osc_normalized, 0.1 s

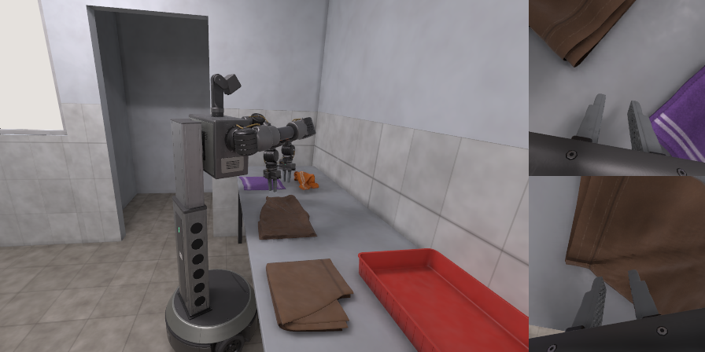R 381 -50 99, 4 -10 -99, 14 -98 11, 30. L 570 52 96, -11 -15 -98, -15 98 -13, 29. Base. Camera -477 -1204 638, 54 79 -30, 83 -55 4

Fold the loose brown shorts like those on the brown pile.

[0.010, 0.038, -0.011, -0.020, -0.009, -0.096, 0.42, -0.012, -0.067, -0.007, -0.016, -0.008, -0.100, 0.47, 0.000, 0.000, 0.000]
